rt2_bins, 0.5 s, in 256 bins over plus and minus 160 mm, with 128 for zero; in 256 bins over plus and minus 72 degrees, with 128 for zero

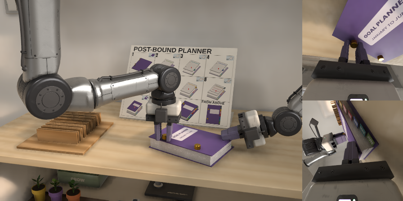R 146 -221 807, 44 84 -32, -15 -29 -95, 0. L 183 -40 814, 0 0 -100, -47 -88 0, 21. Base. Camera -636 216 1184, 92 -25 -29, -26 -96 -1

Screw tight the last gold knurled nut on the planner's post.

0 128 128 128 128 128 128 255 142 117 128 128 128 134 199 128 128 128
